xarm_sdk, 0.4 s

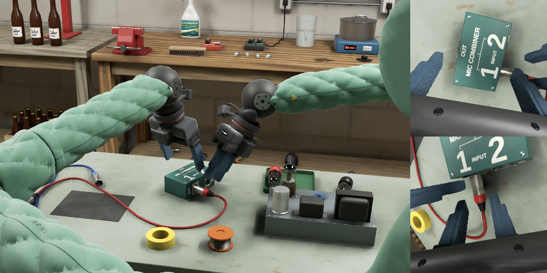R 764 -183 64, 19 47 -86, 25 -87 -42, 29. L 839 -147 85, 9 -33 -94, -96 -27 0, 90. Camera -113 459 578, 76 -54 -36, -57 -82 1
right.set_servo_cartesian([764.4, -183.4, 63.9, -153.8, -16.3, 8.2])
right.set_gripper_position(226)
left.set_servo_cartesian([838.9, -147.1, 84.5, 179.9, -20.0, -74.0])
left.set_gripper_position(695)

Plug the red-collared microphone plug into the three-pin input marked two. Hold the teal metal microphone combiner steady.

right.set_servo_cartesian([765.7, -166.1, 28.4, -154.2, -16.3, 8.3])
left.set_servo_cartesian([840.9, -163.3, 48.3, 180.0, -20.0, -74.0])
